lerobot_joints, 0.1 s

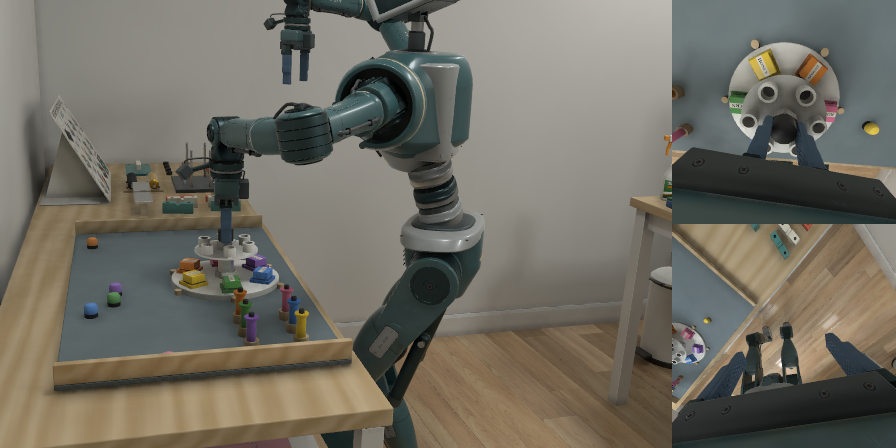R joints 138 42 -109 107 -53 95 -120, 378 -174 389, 0 0 -100, 0 -100 0, 110. L joints 52 85 -63 128 -100 83 -110, 322 348 114, 0 0 -100, 45 -89 0, 31. Torso joints 408. Base. Camera -329 1688 557, 29 -92 -27, -95 -31 4
{"right_j1.pos": 138.2, "right_j2.pos": 42.4, "right_j3.pos": -109.0, "right_j4.pos": 106.8, "right_j5.pos": -52.8, "right_j6.pos": 95.0, "right_j7.pos": -119.9, "right_grip.pos": 100, "left_j1.pos": 51.6, "left_j2.pos": 84.9, "left_j3.pos": -63.2, "left_j4.pos": 128.2, "left_j5.pos": -99.9, "left_j6.pos": 83.0, "left_j7.pos": -110.1, "left_grip.pos": 28, "t1.pos": 408.0, "forward.pos": 0.0, "left.pos": 0.0, "turn_left.pos": 0.0}

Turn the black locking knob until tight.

{"right_j1.pos": 138.2, "right_j2.pos": 42.3, "right_j3.pos": -109.0, "right_j4.pos": 106.8, "right_j5.pos": -52.8, "right_j6.pos": 95.0, "right_j7.pos": -120.0, "right_grip.pos": 100, "left_j1.pos": 53.6, "left_j2.pos": 84.9, "left_j3.pos": -65.2, "left_j4.pos": 128.0, "left_j5.pos": -99.8, "left_j6.pos": 82.8, "left_j7.pos": -115.7, "left_grip.pos": 26, "t1.pos": 408.0, "forward.pos": -0.1, "left.pos": 0.1, "turn_left.pos": 0.0}
